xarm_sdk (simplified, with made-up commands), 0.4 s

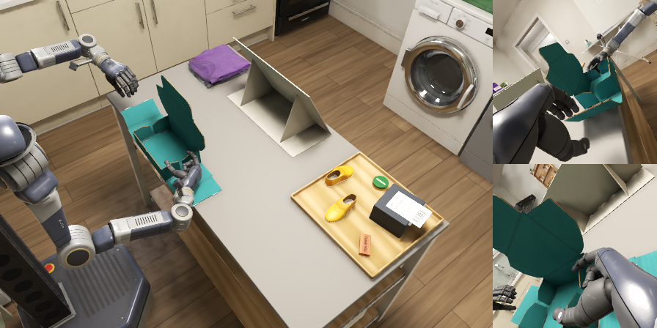R 497 -118 64, 1 100 -5, 100 -1 -4, 46, tips 22 5 124, 20 87 126, 6 44 74, -10 40 65, -22 40 58. L 492 271 93, 13 -50 -86, -21 83 -51, 45, tips 15 -17 124, 21 -76 125, 4 -77 125, -12 -78 122, -28 -80 109. Base. Camera 142 -994 1111, 38 53 -76, 81 -59 0
right.set_servo_cartesian([496.9, -117.7, 64.3, -137.9, -86.4, 47.3])
right.set_gripper_position(404)
right.move_thumb(22.0, 4.7, 124.4)
right.move_index(20.2, 86.9, 126.2)
right.move_middle(6.1, 43.8, 73.5)
right.move_ring(-9.5, 40.5, 65.0)
right.move_little(-21.6, 39.8, 58.2)
left.set_servo_cartesian([492.2, 270.9, 93.3, -149.0, 0.2, -165.8])
left.set_gripper_position(398)
left.move_thumb(15.3, -16.5, 124.2)
left.move_index(20.6, -76.4, 125.5)
left.move_middle(4.0, -76.5, 125.4)
left.move_ring(-12.1, -77.9, 121.9)
left.move_little(-27.7, -79.8, 109.5)
base.move(0.0, 0.0, 0.0)

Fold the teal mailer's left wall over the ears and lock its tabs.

right.set_servo_cartesian([497.1, -117.5, 53.8, -129.0, -85.2, 38.5])
right.set_gripper_position(434)
right.move_thumb(15.3, 3.7, 124.8)
right.move_index(15.1, 89.8, 125.6)
right.move_middle(6.1, 43.8, 73.7)
right.move_ring(-9.5, 40.5, 64.8)
right.move_little(-21.3, 39.4, 57.6)
left.set_servo_cartesian([493.5, 250.4, 40.4, -150.6, 0.0, -166.4])
left.set_gripper_position(400)
left.move_thumb(15.4, -16.3, 124.2)
left.move_middle(4.0, -76.7, 125.5)
left.move_ring(-12.1, -78.2, 121.8)
left.move_little(-27.7, -80.3, 109.4)
base.move(0.0, 0.1, 0.0)
